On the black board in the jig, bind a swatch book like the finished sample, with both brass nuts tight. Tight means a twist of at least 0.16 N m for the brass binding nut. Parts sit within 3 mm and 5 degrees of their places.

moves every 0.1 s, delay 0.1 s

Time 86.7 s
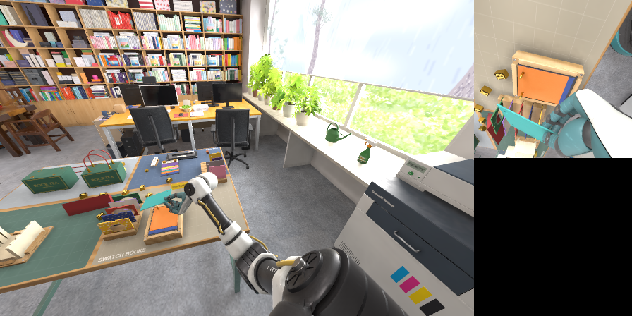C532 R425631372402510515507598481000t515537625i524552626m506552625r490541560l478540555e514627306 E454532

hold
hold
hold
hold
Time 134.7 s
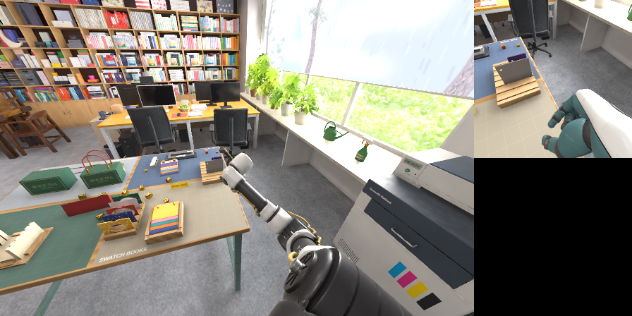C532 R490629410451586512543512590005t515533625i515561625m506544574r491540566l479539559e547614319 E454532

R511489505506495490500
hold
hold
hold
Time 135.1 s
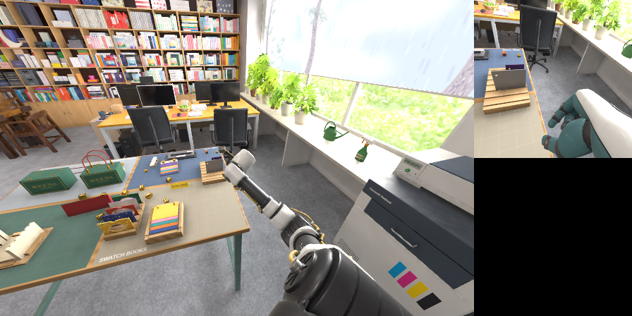C532 R494626412461591516537500593005t515533625i515561625m506544574r491540566l479539559e548613320 E454532

hold
R500499499
hold
R500499499
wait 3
B499497502
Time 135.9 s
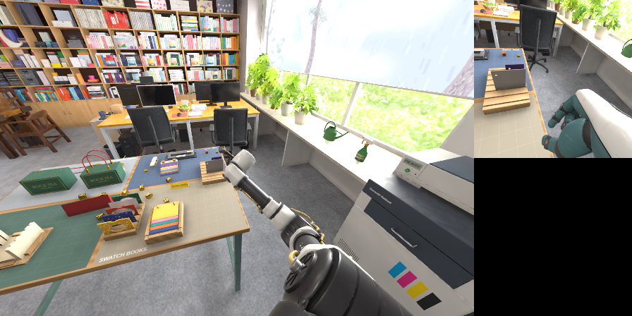C532 R494627412461591516538500593005t515533625i515561625m506544574r491540566l479539559e548613320 E454532

B498493504
B498490506
B498487508
B497483511
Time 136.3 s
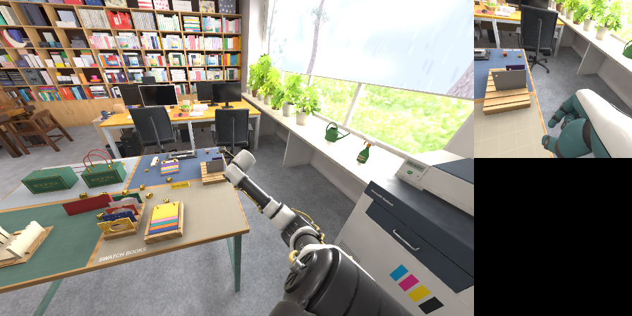C532 R494627413461591516538500593005t515533625i515561625m506544574r491540566l479539559e549613320 E454532

B495480513
B495478514
B495475515
B494471518
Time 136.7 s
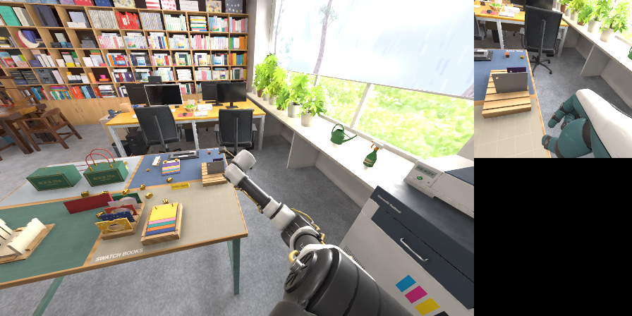C532 R494627413461591516538500593005t515533625i515561625m506544574r491540566l479539559e549613320 E454532

B493469520
B493467521
B493465522
B492462523
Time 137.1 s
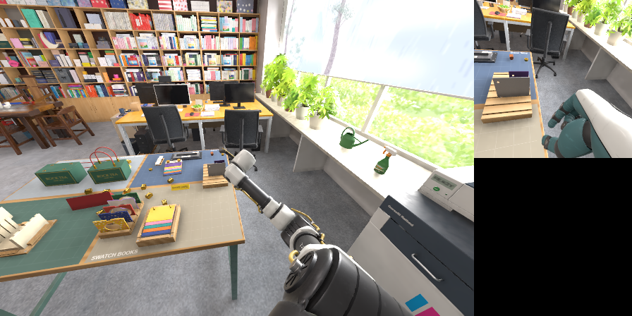C532 R494627413461591516538500593005t515533625i515561625m506544574r491540566l479539559e548613320 E454532

B492461525
B492458527
B491457527
B491456527
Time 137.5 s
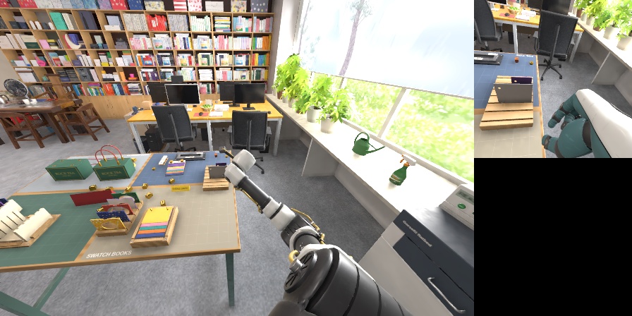C532 R494627413461591516538500593005t515533625i515561625m506544574r491540566l479539559e547613318 E454532

B491455528
B491454529
B491453529
B491454529
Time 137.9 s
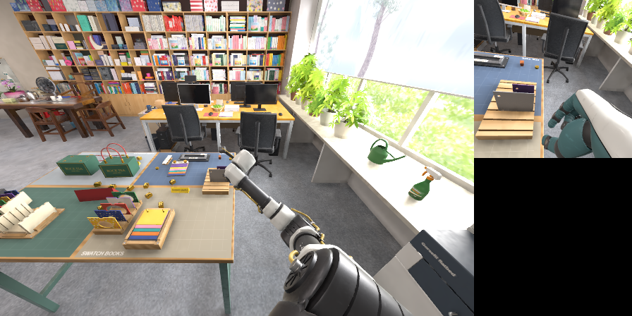C532 R494627412461591516538500593005t515533625i515561625m506544574r491540566l479539559e547613318 E454532

B491454529
B491454529
R498498498 B490453529
B490454529
